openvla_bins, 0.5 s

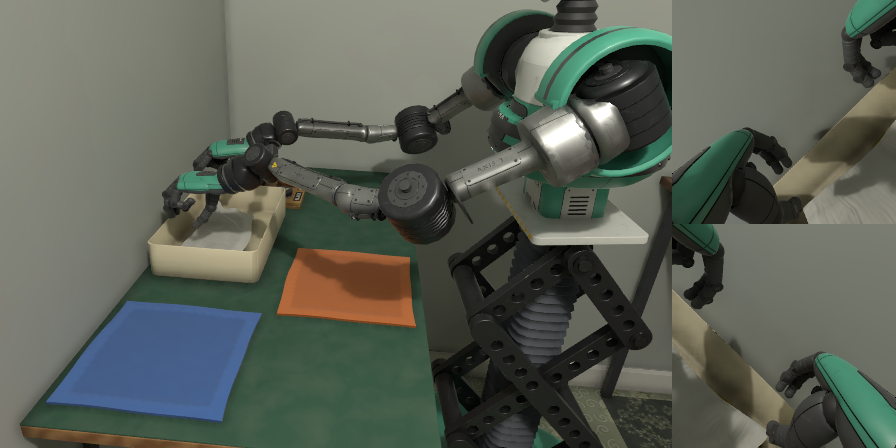R -294 -95 1203, -44 78 44, -90 -34 -28, 35, tips 15 22 124, 24 72 125, 6 72 125, -10 40 66, -22 39 59. L -306 -14 1034, -44 79 42, 86 50 -3, 35, tips 15 -22 124, 23 -72 125, 6 -72 126, -10 -40 66, -21 -39 59. Base. Camera 557, 4 -90 -44

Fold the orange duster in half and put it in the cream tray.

153 124 121 126 131 121 109 128 126 128 128 131 128 128 131 128 128 128 128 128 128 128 152 124 120 128 131 121 107 128 131 128 128 126 128 128 126 128 128 128 128 128 128 128 128 128 128
